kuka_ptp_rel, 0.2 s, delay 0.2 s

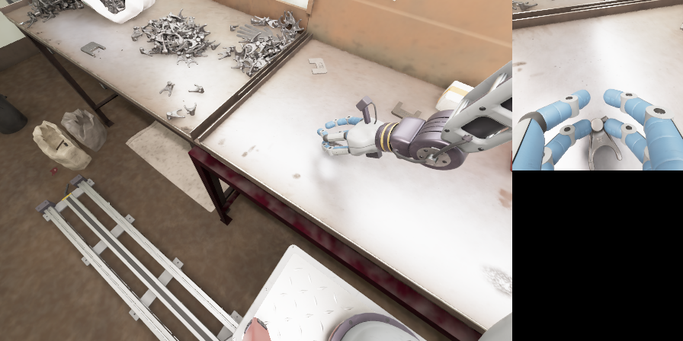R joints -17 30 138 111 44 -76, 702 291 813, 18 73 -66, 97 -23 1, 14, tips 18 -15 147, 18 15 147, -18 15 145, -18 -14 144. Torso joints 309. Base. Camera 294 229 1263, 39 29 -87, 60 -80 0

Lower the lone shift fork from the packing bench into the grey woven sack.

PTP_REL {A1 -2.40, A2 -6.63, A3 0.84, A4 3.01, A5 -5.36, A6 6.10}
GRIP(13.7)
